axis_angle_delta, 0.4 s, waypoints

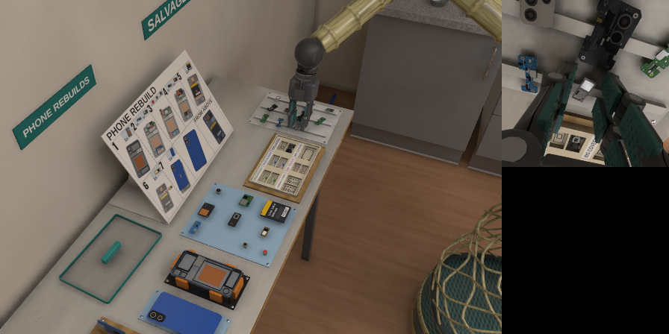R 818 -127 880, 5 20 -98, -98 21 0, 29. Base. Camera 719 1119 1904, 14 -70 -70, -98 -20 0

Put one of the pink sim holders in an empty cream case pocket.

position: 0.0 0.0 -0.3; gripper: 1.1
base: 0.0 0.0 0.0
